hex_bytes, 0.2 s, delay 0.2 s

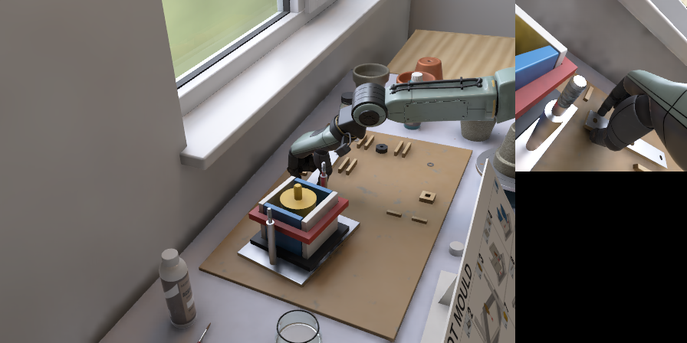R 70 698 996, -3 100 2, -84 -4 53, 14, tips 18 34 149, 20 81 150, 8 54 76, -13 52 67. Camera 1478, -4 55 84, 100 7 0

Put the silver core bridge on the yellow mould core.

7D9805722800800801D8C7FE7D18027F78257FC8008008008007F9814
